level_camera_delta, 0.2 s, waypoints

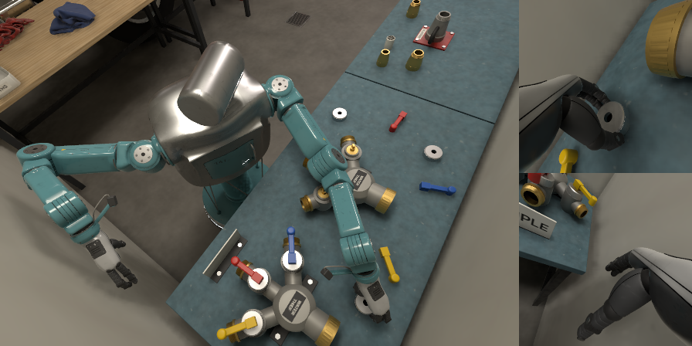R -468 741 162, 0 100 0, 47 0 -88, 96, tips 15 -12 123, 21 106 124, 4 106 125. L 191 859 63, 0 100 0, -53 0 85, 51, tips 15 -14 124, 24 -80 125, 6 -79 125. Base. Camera 878, -11 86 50, 99 12 0

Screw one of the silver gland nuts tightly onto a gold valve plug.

L500493500500500500485t501484497i499511499m500509498 B500500500
